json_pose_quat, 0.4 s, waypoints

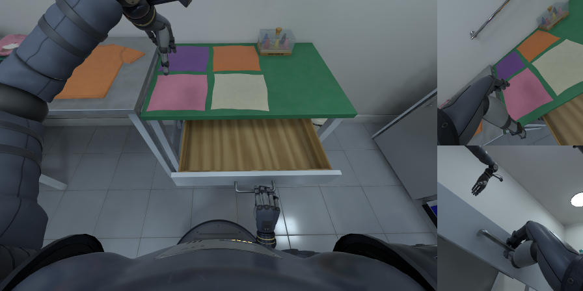R 304 -143 677, 99 0 -17, 17 1 99, 0, tips 15 37 123, 21 51 124, 4 51 124, -13 54 121, -29 52 109. L 600 147 994, 0 0 -100, -100 0 0, 96, tips 15 12 123, 21 -106 124, 4 -106 125, -13 -107 122, -28 -104 102. Base. Head 0 57. Camera 120 0 1265, 54 0 -84, 0 -100 0
{"right": {"position": [0.304, -0.143, 0.677], "rotation": [0.457, 0.537, 0.545, 0.453], "gripper": 0.000, "thumb": [0.015, 0.037, 0.123], "index": [0.021, 0.051, 0.124], "middle": [0.004, 0.051, 0.124], "ring": [-0.013, 0.054, 0.121], "little": [-0.029, 0.052, 0.109]}, "left": {"position": [0.600, 0.147, 0.994], "rotation": [0.001, 0.707, -0.707, 0.000], "gripper": 0.096, "thumb": [0.015, 0.012, 0.123], "index": [0.021, -0.106, 0.124], "middle": [0.004, -0.106, 0.125], "ring": [-0.013, -0.107, 0.122], "little": [-0.028, -0.104, 0.102]}, "base": [0.000, 0.000, 0.000], "head": [-0.001, 1.002]}

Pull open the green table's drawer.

{"right": {"position": [0.296, -0.143, 0.678], "rotation": [0.453, 0.538, 0.544, 0.457], "thumb": [0.018, 0.062, 0.112], "index": [0.020, 0.039, 0.119], "middle": [0.004, 0.046, 0.121], "ring": [-0.013, 0.051, 0.120], "little": [-0.028, 0.051, 0.109]}}
